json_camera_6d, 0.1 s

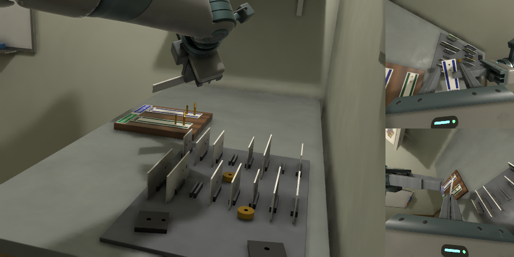R -8 -113 883, -12 23 97, 36 92 -17, 1. L 10 -158 913, 36 92 -17, 12 -22 -97, 63. Base. Camera 338, 6 -95 -30
{"right": {"position": [-0.008, -0.113, 0.883], "rotation": [0.924, -0.328, 0.194, 0.362, 0.916, -0.171], "gripper": 0.001}, "left": {"position": [0.010, -0.158, 0.913], "rotation": [0.926, -0.326, 0.188, 0.117, -0.225, -0.967], "gripper": 0.063}, "base": [0.000, 0.000, 0.000]}

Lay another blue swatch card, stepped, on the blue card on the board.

{"right": {"position": [-0.008, -0.112, 0.883], "rotation": [0.924, -0.329, 0.194, 0.362, 0.916, -0.171], "gripper": 0.000}, "left": {"position": [0.017, -0.143, 0.911], "rotation": [0.925, -0.327, 0.193, 0.123, -0.224, -0.967], "gripper": 0.063}, "base": [0.000, 0.000, 0.000]}
